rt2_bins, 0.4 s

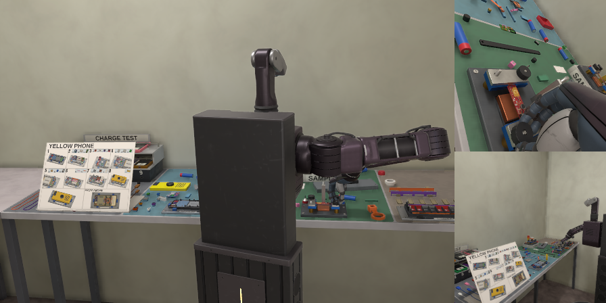R 428 -113 56, 0 0 -100, 65 76 1, 16, tips 9 25 104, 20 55 105, 4 53 104, -9 36 47, -18 35 43. Base. Camera -1102 -452 669, 86 43 -26, 43 -90 -5

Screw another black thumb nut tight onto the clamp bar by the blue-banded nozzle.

0 128 128 128 128 128 128 188 118 111 133 130 139 131 128 134 129 128 128 128 128 128 128 128 128 128
